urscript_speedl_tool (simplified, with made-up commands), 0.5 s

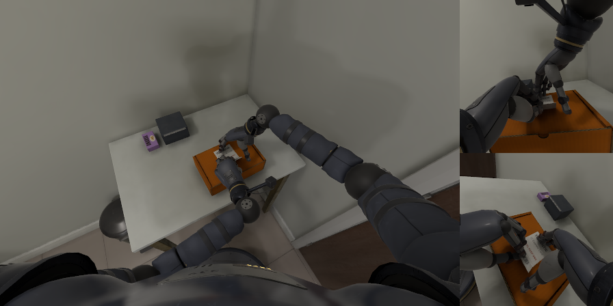R 18 635 404, 1 98 -22, -90 11 43, 96, tips 15 -12 123, 21 106 124, 4 105 126, -13 107 122, -27 102 104. L 9 625 365, 6 70 71, 62 53 -58, 0, tips 15 -38 124, 20 -48 125, 4 -53 125, -13 -61 121, -27 -49 109. Base. Head 2 57. Camera 739, 0 84 54, 100 0 0

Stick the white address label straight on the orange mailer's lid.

right: speedl(in_tool([0.000, 0.000, 0.000, 0.00, 0.00, 0.00]), a=5)
right: rq_move(0)
right: set_thumb([0.000, 0.000, 0.000])
right: set_index([0.000, 0.000, 0.000])
right: set_middle([0.000, 0.005, -0.001])
right: set_ring([0.000, 0.000, 0.000])
right: set_little([0.000, 0.000, 0.000])
left: speedl(in_tool([-0.001, 0.003, 0.002, 0.00, 0.00, 0.00]), a=5)
left: rq_move(253)
left: set_thumb([-0.004, 0.020, 0.005])
left: set_index([0.002, -0.023, 0.008])
left: set_middle([-0.001, -0.010, 0.003])
left: set_ring([0.000, -0.006, 0.000])
left: set_little([0.000, -0.005, 0.000])
set_base([0.000, 0.000, 0.000])
set_head([0.00, 0.00])
